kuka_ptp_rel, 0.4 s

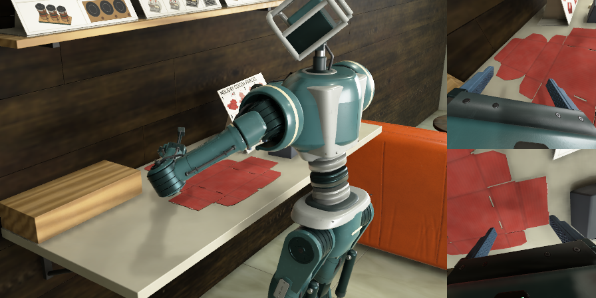R joints 77 56 -89 97 83 -80 36, 469 -283 101, 0 3 -100, 9 -100 -3, 110. L joints 47 50 -69 106 48 -23 -11, 536 98 126, 61 -64 -47, -79 -48 -39, 110. Torso joints 476. Base. Camera -780 1362 830, 62 -71 -34, -76 -65 -1

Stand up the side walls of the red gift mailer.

R: PTP_REL {A1 0.11, A2 0.02, A3 0.05, A4 0.05, A5 0.08, A6 -0.13, A7 0.01}
L: PTP_REL {A1 11.39, A2 -4.96, A3 -8.96, A4 -1.63, A5 10.68, A6 -18.76, A7 28.22}
SET_torso({t1 -1.1})
